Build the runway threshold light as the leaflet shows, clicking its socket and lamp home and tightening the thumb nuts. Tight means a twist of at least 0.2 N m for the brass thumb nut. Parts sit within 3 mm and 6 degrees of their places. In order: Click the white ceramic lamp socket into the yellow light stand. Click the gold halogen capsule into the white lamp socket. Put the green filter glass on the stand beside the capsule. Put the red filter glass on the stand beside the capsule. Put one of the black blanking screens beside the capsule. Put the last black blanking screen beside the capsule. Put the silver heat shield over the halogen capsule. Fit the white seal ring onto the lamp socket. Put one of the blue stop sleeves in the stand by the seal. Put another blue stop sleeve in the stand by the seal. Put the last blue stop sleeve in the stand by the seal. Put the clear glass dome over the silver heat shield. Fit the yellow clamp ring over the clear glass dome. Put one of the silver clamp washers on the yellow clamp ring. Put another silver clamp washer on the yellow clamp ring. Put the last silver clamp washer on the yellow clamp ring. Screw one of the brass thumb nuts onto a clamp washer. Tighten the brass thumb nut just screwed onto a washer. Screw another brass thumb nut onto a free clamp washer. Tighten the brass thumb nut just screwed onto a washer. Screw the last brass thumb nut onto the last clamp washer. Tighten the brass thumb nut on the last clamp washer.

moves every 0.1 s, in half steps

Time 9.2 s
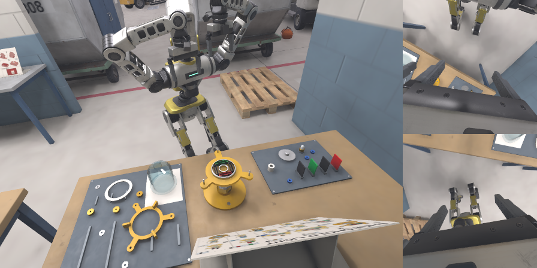C539 R475586456500600500414500449110e405549458 L515575492500600500586500552110e555543549

hold
R500494500 L500494500
R500482500e500482500 L500482500e500482500
R500466500e500464500 L500466500e500464500
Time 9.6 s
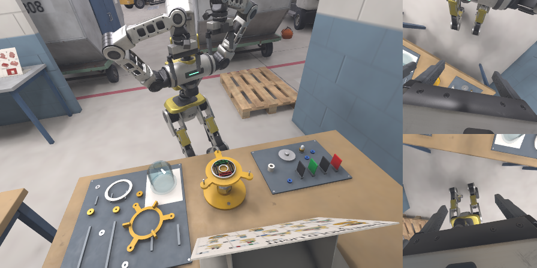C539 R475583456500600500414500449110e405548458 L515572492500600500586500552110e555541549

R500454500e500456500 L500454500e500456500
R500450500e502456501 L500450500e498458499
R500454500e502458501 L500454500e498458499
R500458500e500460500 L500458500e500460500
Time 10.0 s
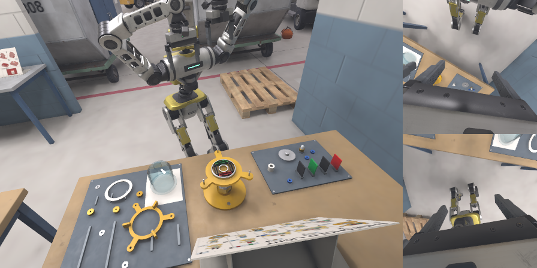C539 R475572456500600500414500449110e406538459 L515562492500600500586500552110e554532548

R500462500e500460500 L500462500e500460500
R500466500e498460499 L500464500e502460501
R500474500e496464498 L500474500e504462502
hold
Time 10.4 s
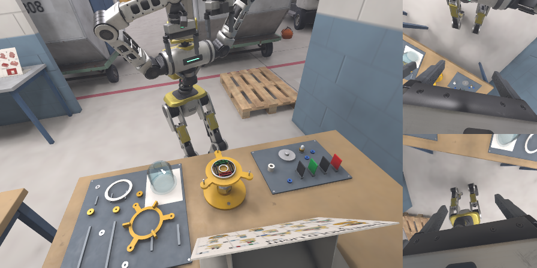C539 R475565456500600500414500449110e405530459 L515555492500600500586500552110e555523549

hold
hold
hold
hold
B500500496
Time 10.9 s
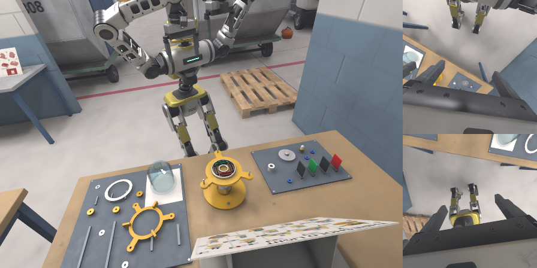C539 R475566456500600500414500449110e405529458 L515555492500600500586500552110e555523549

B500500486
B500500473
B500500460
R498500499 L498500499 B500500448
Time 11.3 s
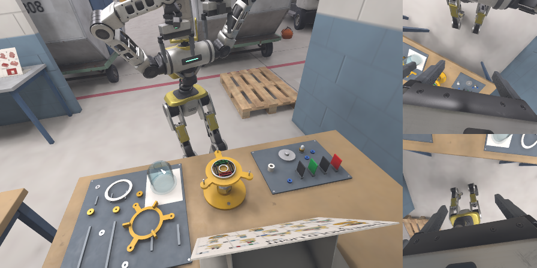C539 R469566456500600500411500455110e399529463 L511555489500600500589500545110e555523542

B500500439
B500500432
R497500501 B500500428
B500500426
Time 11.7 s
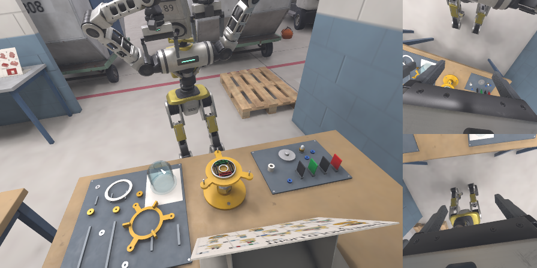C539 R451566457500600500403500474110e385529478 L500555480500600500597500526110e553523523

B500500428
B500500431
B500500437
B500500446
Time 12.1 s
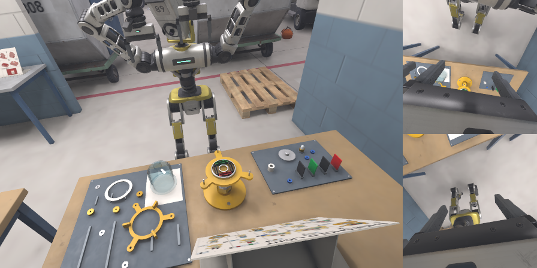C539 R433566462500600500400500495110e373529497 L486555474500600500600500505110e548523505

B500500457
R503498499 B500500469
B500500482
R503500499 B502500495
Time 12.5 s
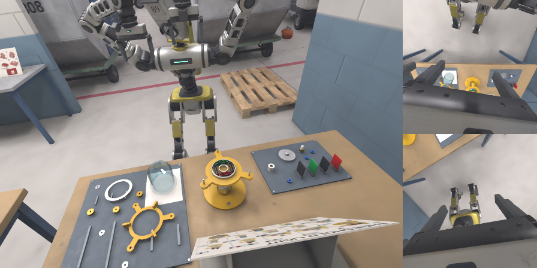C539 R426565465500600500400500505110e369529506 L479555473500600500600500495110e544523497

B510500505
B522500512
B535501518
B547501523
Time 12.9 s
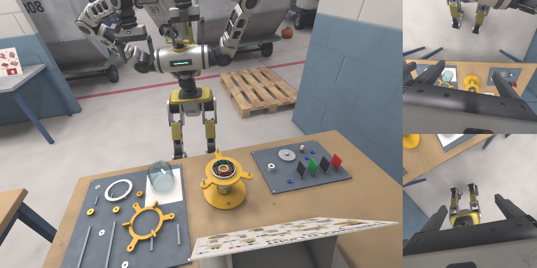C539 R428565455500600500400500502110e370529494 L481555465500600500600500498110e545523491

L502500496 B555501527
B560501530
R501500498 B561502531
L502500501 B560502530
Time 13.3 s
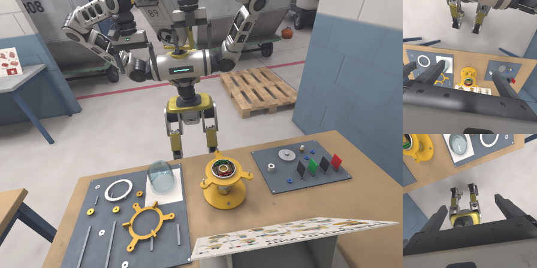C539 R435565426500600500400500493110e374529460 L487555440500600500600500507110e548523472

B557502528
B550501525
B541501521
B529501515
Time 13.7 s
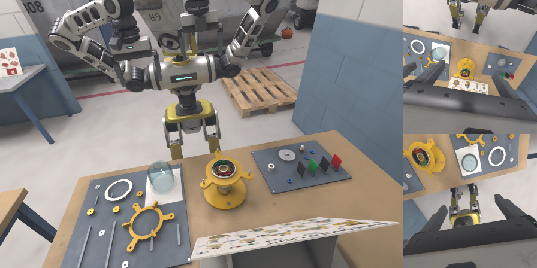C539 R444566401500600500401500486110e381529431 L495555419500600500599500515110e553523457

B517500509
hold
hold
R498500504
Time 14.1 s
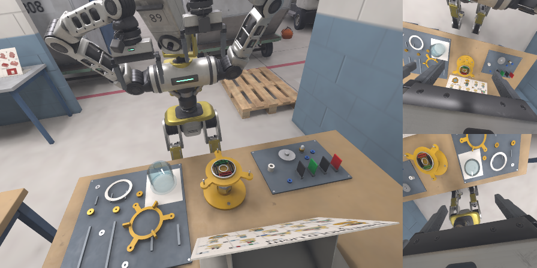C539 R446565397500600500401500484110e382529425 L497555416500600500599500516110e555523454

hold
hold
hold
L500500500
hold
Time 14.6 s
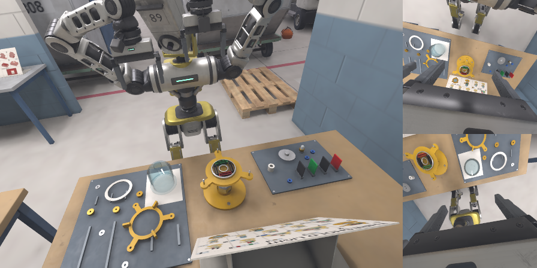C539 R446566398500600500401500484110e382529425 L497555416500600500599500516110e554523454

hold
hold
R487518494 L513522495
R475540486498500499500 L527546488
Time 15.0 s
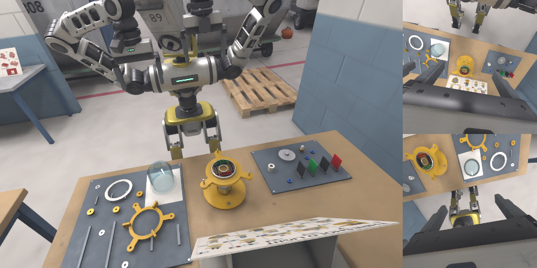C539 R445567397500600500401500484110e381530425 L498557416500600500599500516110e556523453

R464564477 L540566481
R457580474498500499500e455538492 L548578478500500500460e547530498
R454588472e453542496 L549584479500500500460e547532499
R453588474498500499500e451554486 L549586479500500500460e546536495
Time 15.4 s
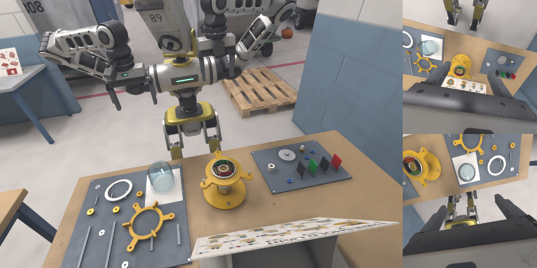C539 R436583392501600499401501484110e371538423 L508574411500600500599500516071e566530452

R454588472e451566482 L550586477500500500469e545538494
R454588472496500500500 L550586477e542540495
R454588472 L550584477e540540494
R453588474 L551584480e537542495
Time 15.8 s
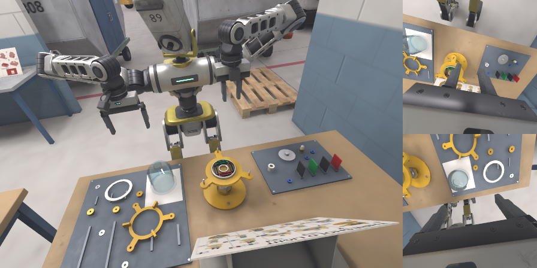C539 R426603385501600496401501484110e361552421 L519593406499600500599501516040e576539451

R454590472498500499500 L552586478e535542496
R454588472496500498500e466568502 L550586477e531542495
R454588472e468570503 L550584477e528542496
R453588474497500501500e472566507 L550584477e530554492
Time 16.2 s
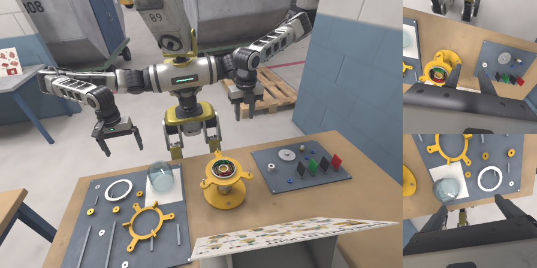C539 R416623379502600495401501484110e354566422 L530612401499600500599500516040e583548450

R453588474497500501500e478558510 L550584477e531562490
R454588472496500498500e481554513 L550586477e530568492
R454588472e486544511 L550586477e526562497
R454586472497500501500e490538508 L550584477e521560497
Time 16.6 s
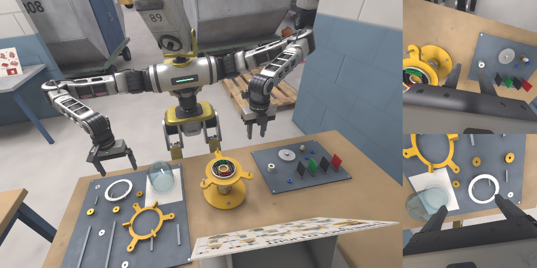C539 R405643373503600494401502484110e350577424 L541631396500600500599500516040e589563448

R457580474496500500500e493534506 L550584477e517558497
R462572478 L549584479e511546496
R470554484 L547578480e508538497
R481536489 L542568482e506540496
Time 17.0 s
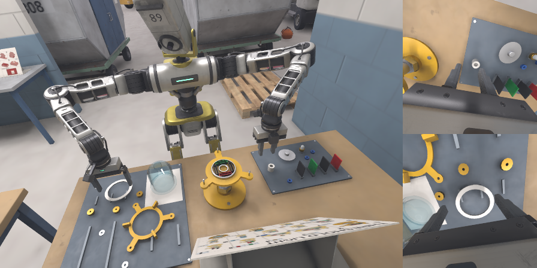C539 R397658369503600492401501483110e349583424 L552649391500600500599500516040e592573447

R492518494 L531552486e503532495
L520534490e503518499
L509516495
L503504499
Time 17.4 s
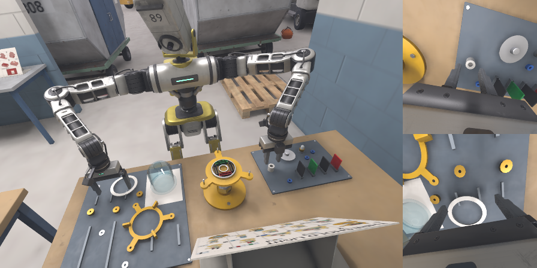C539 R396661368503600492401501483110e349583424 L557658389500600500599500516040e593578447

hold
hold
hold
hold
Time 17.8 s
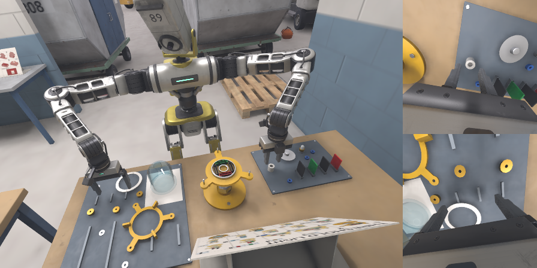C539 R396661368503600492401501484110e349583424 L557658389500600500599500516040e593578447

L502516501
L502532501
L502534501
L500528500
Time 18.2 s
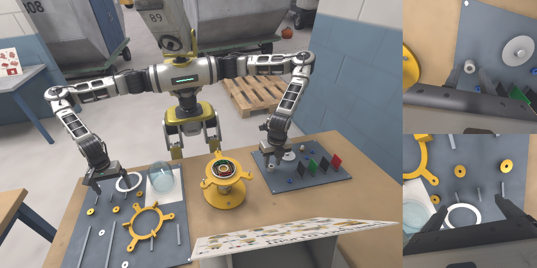C539 R396661368503600492401501484110e349583424 L557664389500600500599500516040e592580446

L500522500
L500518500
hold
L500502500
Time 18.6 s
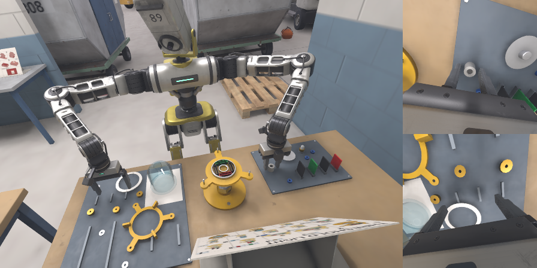C539 R396661368503600492401501484110e349583424 L557667389500600500599500516040e592581445

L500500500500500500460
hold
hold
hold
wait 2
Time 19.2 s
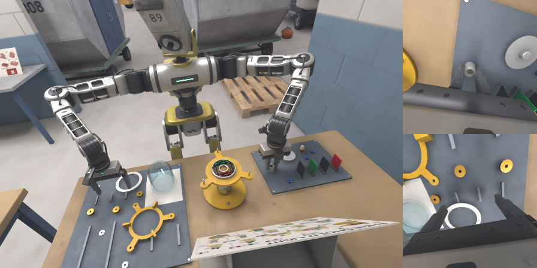C539 R396661368503600492401501484110e349583424 L557667389500600500599500516025e592581445

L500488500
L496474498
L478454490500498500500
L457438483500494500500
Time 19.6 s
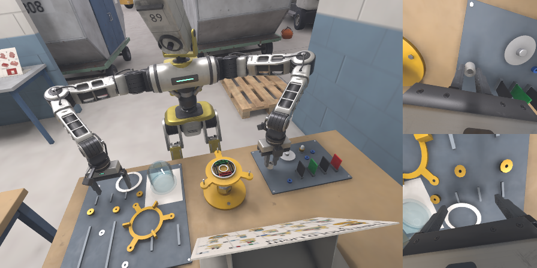C539 R396661368503600492401501484110e349583424 L554659388500600500598500517025e592580445

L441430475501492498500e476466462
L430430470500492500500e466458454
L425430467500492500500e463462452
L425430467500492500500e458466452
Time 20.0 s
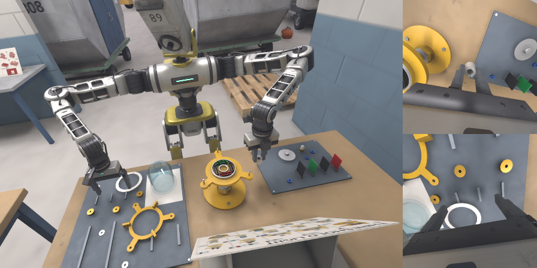C539 R396661368503600492401501484110e349583424 L539644381500600500597500524025e585572436

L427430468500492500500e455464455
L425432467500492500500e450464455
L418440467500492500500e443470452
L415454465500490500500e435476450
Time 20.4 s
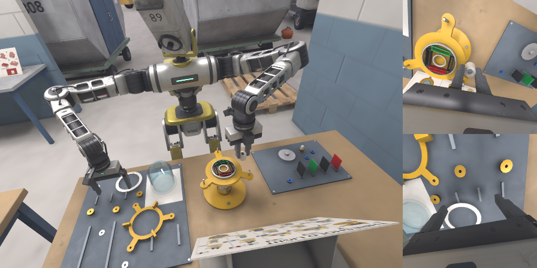C539 R396661368503600492401501484110e349583424 L521630374501600500595499530025e574564425

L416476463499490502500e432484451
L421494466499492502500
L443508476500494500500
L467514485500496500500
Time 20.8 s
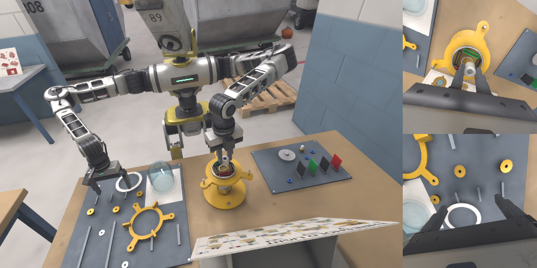C539 R396661368503600492401501484110e349583424 L506629368501600500594499535025e560562416

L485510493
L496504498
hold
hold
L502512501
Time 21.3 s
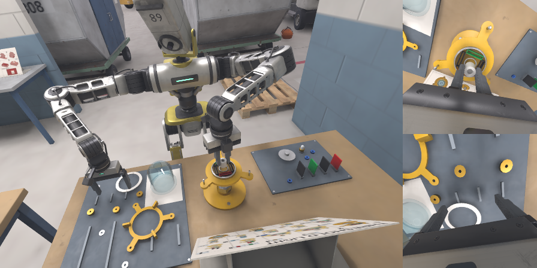C539 R396661368503600492401501484110e349583424 L505630367500600500593500536025e559563414

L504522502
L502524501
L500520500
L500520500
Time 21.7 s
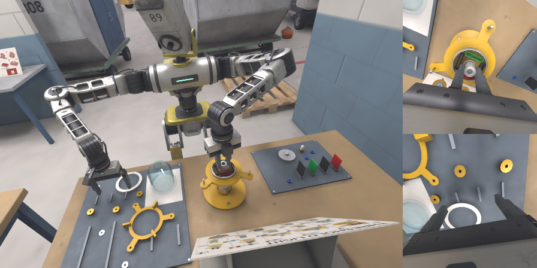C539 R396661368503600492401501484110e349583424 L506634368500600500593500536025e559565414

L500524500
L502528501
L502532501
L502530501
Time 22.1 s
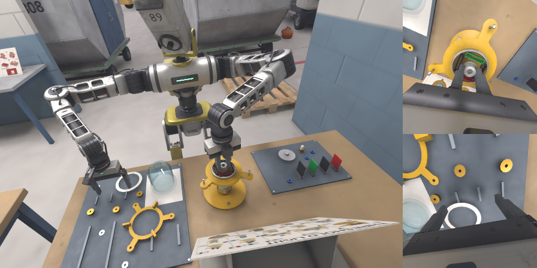C539 R396661368503600491401501484110e349583424 L505636368500600499593500536025e559566413

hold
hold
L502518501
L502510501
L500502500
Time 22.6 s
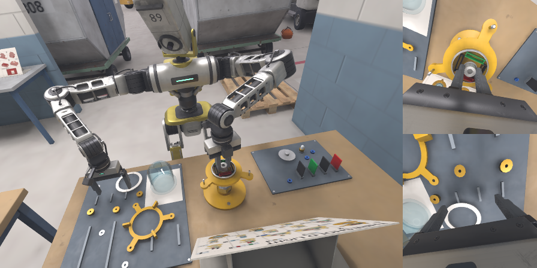C539 R396661368503600492401501484110e349583424 L505636368500600500593500536025e559566414

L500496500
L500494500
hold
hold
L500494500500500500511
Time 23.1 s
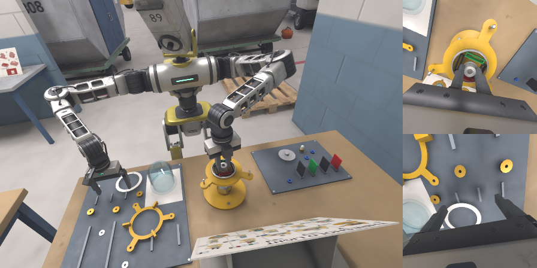C539 R396661368503600492401501484110e349583424 L505636368500600500593500536025e559566414

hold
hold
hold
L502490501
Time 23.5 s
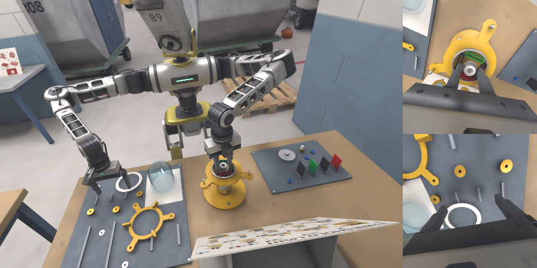C539 R396661368503600492401501484110e349583424 L506635368500600500593500536036e559566414

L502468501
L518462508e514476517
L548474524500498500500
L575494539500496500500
